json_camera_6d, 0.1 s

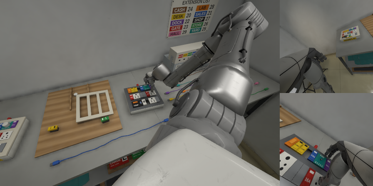R 67 -48 847, -1 68 73, -27 -71 65, 75, tips 11 5 133, 26 96 135, 7 97 135, -11 44 71. L -623 454 23, 0 70 72, 79 44 -42, 104, tips 9 10 133, 25 -112 135, 6 -113 135, -11 -113 131. Base. Head -52 46. Camera 642, 0 -70 -72
{"right": {"position": [0.067, -0.048, 0.847], "rotation": [-0.964, 0.191, -0.186, -0.267, -0.708, 0.654], "gripper": 0.075, "thumb": [0.011, 0.005, 0.133], "index": [0.026, 0.096, 0.135], "middle": [0.007, 0.097, 0.135], "ring": [-0.011, 0.044, 0.071]}, "left": {"position": [-0.623, 0.454, 0.023], "rotation": [0.609, -0.570, 0.552, 0.793, 0.436, -0.424], "gripper": 0.104, "thumb": [0.009, 0.010, 0.133], "index": [0.025, -0.112, 0.135], "middle": [0.006, -0.113, 0.135], "ring": [-0.011, -0.113, 0.131]}, "base": [0.000, 0.000, 0.000], "head": [-0.916, 0.801]}

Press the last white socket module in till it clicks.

{"right": {"position": [0.067, -0.041, 0.853], "rotation": [-0.965, 0.186, -0.182, -0.260, -0.728, 0.634], "gripper": 0.075, "thumb": [0.011, 0.006, 0.134], "index": [0.026, 0.097, 0.135], "middle": [0.007, 0.097, 0.135], "ring": [-0.011, 0.044, 0.071]}, "left": {"position": [-0.623, 0.452, 0.023], "rotation": [0.609, -0.568, 0.554, 0.793, 0.435, -0.426], "gripper": 0.104, "thumb": [0.009, 0.010, 0.133], "index": [0.025, -0.112, 0.135], "middle": [0.006, -0.113, 0.135], "ring": [-0.011, -0.113, 0.131]}, "base": [0.000, 0.000, 0.000], "head": [-0.914, 0.801]}
